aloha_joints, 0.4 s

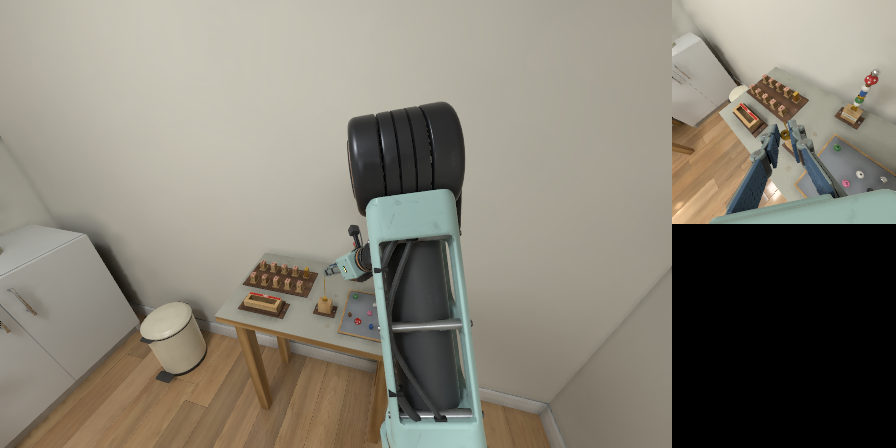R joints -4 25 -24 123 101 40 50, 593 -22 223, 66 33 -67, 45 -89 -1, 18. Torso joints 394. Base. Camera 7 113 754, 83 -21 -52, -25 -97 0
[-0.073, 0.445, -0.424, 2.149, 1.763, 0.699, 0.880, 0.13, 0.394, 0.000, 0.000, 0.000]

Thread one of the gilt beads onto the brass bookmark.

[-0.088, 0.480, -0.403, 2.090, 1.768, 0.675, 0.920, 0.10, 0.394, 0.000, 0.000, 0.000]
